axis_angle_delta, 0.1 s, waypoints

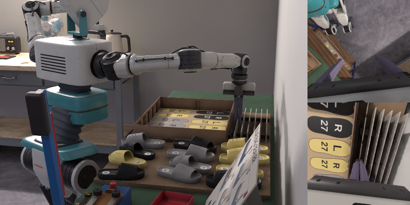R 457 -562 45, 0 0 -100, 46 -89 0, 2. L 393 272 250, 0 0 -100, 0 100 0, 128. Base. Camera -1180 -1549 626, 72 65 -26, 66 -75 -1

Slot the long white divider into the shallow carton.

right position: 0.0 -0.1 2.7; rotation: 0.51 -0.86 0.01 0.2; gripper: 0.0
left position: 0.0 0.1 0.0
base: 0.0 0.0 0.0
